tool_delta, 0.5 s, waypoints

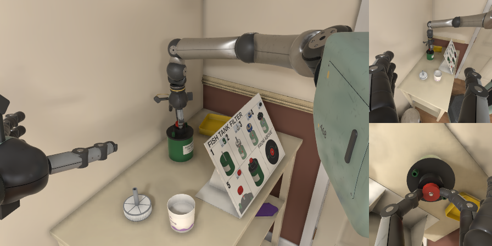R -43 724 1127, 1 100 0, -18 0 98, 26, tips 0 -22 144, 23 99 132, 0 22 146, -23 99 132. L -195 278 392, 20 29 94, 97 7 -23, 126, tips 0 76 145, 23 -74 147, 0 -74 147, -23 -74 147. Base. Camera 1713, -2 54 84, 100 3 0

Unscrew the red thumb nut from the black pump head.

R499500504500500442485t500531485i500488508m500456474r500488508 L500501499500500500500 B500500500
